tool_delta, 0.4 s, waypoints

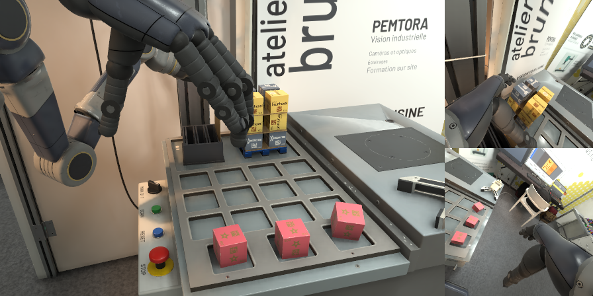R -48 117 286, 0 100 0, 100 0 -4, 96, tips 15 -12 123, 21 106 124, 4 106 125, -13 107 122, -28 104 102. L 1 254 879, 77 59 -23, -29 0 -96, 96, tips 16 26 115, 21 -120 116, 4 -121 117, -13 -121 113, -28 -117 93. Base. Camera 1157, -1 44 90, 100 2 0

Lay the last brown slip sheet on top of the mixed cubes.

R500500500500500500500 L454512495534533482500t500501500i500500500m500501500r500500500l500500500 B500500500
